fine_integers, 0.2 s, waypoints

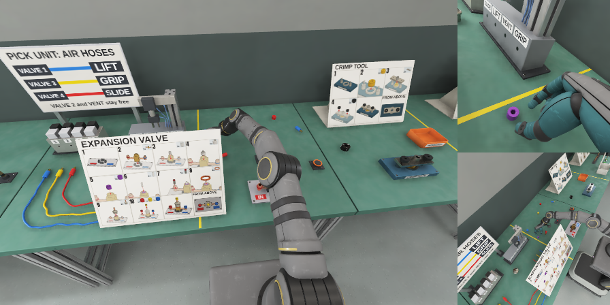R 663 172 34, -22 35 -91, 86 52 -1, 15, tips 13 20 105, 13 58 105, 6 36 62. Base. Camera 20 150 656, 69 -8 -72, -11 -99 0
66257,17207,3407,-13559,-24042,-2817,1463,1258,2014,10489,1277,5824,10529,557,3649,6191,0,0,0

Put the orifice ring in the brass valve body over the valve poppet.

65819,18558,2995,-13554,-24037,-2828,1422,1269,2003,10490,1256,5856,10544,555,3657,6209,14,18,0
